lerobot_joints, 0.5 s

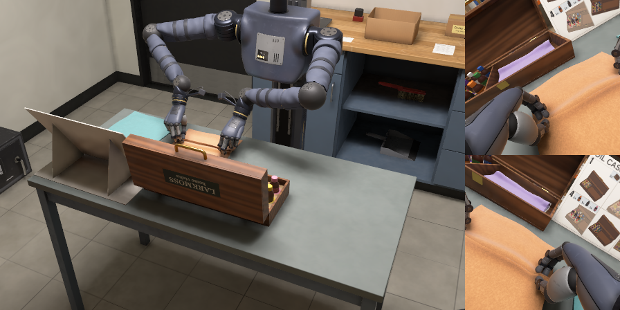R joints 68 70 -102 126 -155 45 -98, 450 -226 817, 2 18 -98, 100 8 4, 5, tips 16 41 121, 24 60 124, 6 61 123, -10 43 56, -22 42 51. L joints 79 15 -113 116 28 -82 124, 434 -33 817, 5 -17 -98, -100 -8 -4, 3, tips 17 -44 121, 23 -61 124, 6 -64 124, -10 -42 57, -22 -42 52. Torso joints 672. Base. Camera 1839 814 1885, -72 -42 -56, -49 87 -1
{"right_j1.pos": 68.4, "right_j2.pos": 70.1, "right_j3.pos": -101.7, "right_j4.pos": 125.8, "right_j5.pos": -155.2, "right_j6.pos": 45.0, "right_j7.pos": -97.6, "right_grip.pos": 5, "right_thumb_x.pos": 16.3, "right_thumb_y.pos": 40.7, "right_thumb_z.pos": 121.1, "right_index_x.pos": 23.6, "right_index_y.pos": 59.9, "right_index_z.pos": 123.9, "right_middle_x.pos": 6.2, "right_middle_y.pos": 60.6, "right_middle_z.pos": 123.3, "right_ring_x.pos": -10.4, "right_ring_y.pos": 43.3, "right_ring_z.pos": 56.2, "right_little_x.pos": -22.0, "right_little_y.pos": 42.0, "right_little_z.pos": 51.4, "left_j1.pos": 79.4, "left_j2.pos": 14.9, "left_j3.pos": -113.2, "left_j4.pos": 116.3, "left_j5.pos": 28.4, "left_j6.pos": -82.2, "left_j7.pos": 124.1, "left_grip.pos": 4, "left_thumb_x.pos": 16.6, "left_thumb_y.pos": -44.3, "left_thumb_z.pos": 120.8, "left_index_x.pos": 23.1, "left_index_y.pos": -60.9, "left_index_z.pos": 124.1, "left_middle_x.pos": 6.2, "left_middle_y.pos": -64.5, "left_middle_z.pos": 124.2, "left_ring_x.pos": -9.9, "left_ring_y.pos": -41.7, "left_ring_z.pos": 56.9, "left_little_x.pos": -22.0, "left_little_y.pos": -41.8, "left_little_z.pos": 51.9, "t1.pos": 671.5, "forward.pos": 0.0, "left.pos": 0.0, "turn_left.pos": 0.0}

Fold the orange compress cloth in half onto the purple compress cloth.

{"right_j1.pos": 71.0, "right_j2.pos": 70.1, "right_j3.pos": -104.0, "right_j4.pos": 126.0, "right_j5.pos": -154.7, "right_j6.pos": 44.9, "right_j7.pos": -97.2, "right_grip.pos": 0, "right_thumb_x.pos": 16.9, "right_thumb_y.pos": 52.5, "right_thumb_z.pos": 116.9, "right_index_x.pos": 22.5, "right_index_y.pos": 51.9, "right_index_z.pos": 121.7, "right_middle_x.pos": 6.2, "right_middle_y.pos": 52.0, "right_middle_z.pos": 121.0, "right_ring_x.pos": -10.7, "right_ring_y.pos": 42.7, "right_ring_z.pos": 56.6, "right_little_x.pos": -21.6, "right_little_y.pos": 42.0, "right_little_z.pos": 51.4, "left_j1.pos": 79.6, "left_j2.pos": 14.9, "left_j3.pos": -112.9, "left_j4.pos": 116.4, "left_j5.pos": 28.9, "left_j6.pos": -82.3, "left_j7.pos": 124.0, "left_grip.pos": 0, "left_thumb_x.pos": 16.7, "left_thumb_y.pos": -55.5, "left_thumb_z.pos": 117.4, "left_index_x.pos": 21.8, "left_index_y.pos": -52.3, "left_index_z.pos": 122.4, "left_middle_x.pos": 6.2, "left_middle_y.pos": -54.7, "left_middle_z.pos": 121.7, "left_ring_x.pos": -10.0, "left_ring_y.pos": -42.0, "left_ring_z.pos": 56.3, "left_little_x.pos": -21.7, "left_little_y.pos": -42.0, "left_little_z.pos": 51.1, "t1.pos": 670.4, "forward.pos": 0.0, "left.pos": 0.0, "turn_left.pos": 0.0}
